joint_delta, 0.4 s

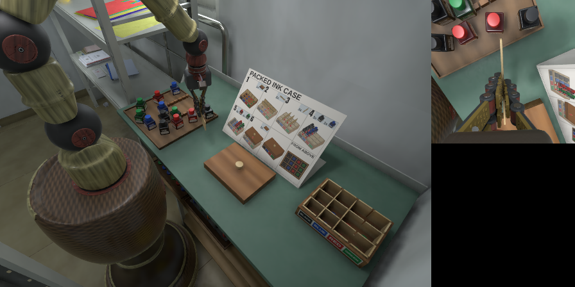R joints -23 -3 33 111 1 38 -65, 423 176 149, -1 1 -100, 100 -5 -1, 2. Torso joints 259. Base. Camera 231 -543 715, 23 66 -72, 94 -35 -2

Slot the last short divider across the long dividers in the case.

R637503503500488495479498
